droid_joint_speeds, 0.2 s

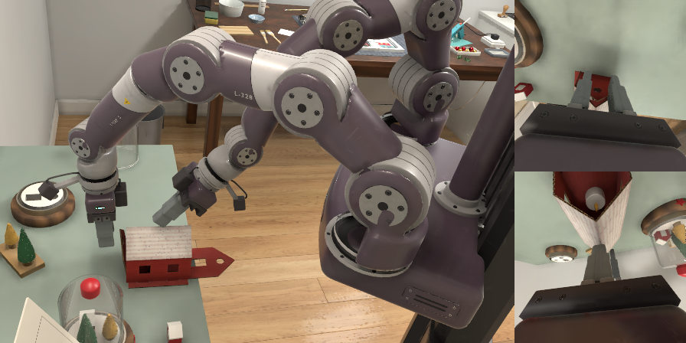R joints -38 20 74 65 4 -19 -2, 448 107 129, 52 38 -76, -59 81 0, 0. L joints -1 55 27 61 3 41 -146, 534 171 97, -5 -4 -100, 58 -81 0, 30. Torso joints 809. Base. Camera 77 770 800, 23 -79 -57, -92 -37 15

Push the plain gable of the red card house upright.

[0.01, 0.02, 0.00, -0.01, -0.02, -0.01, 0.01, 1.00, -0.01, -0.03, 0.03, 0.04, 0.00, -0.04, 0.01, 0.68, 0.000, 0.000, 0.000, 0.00]
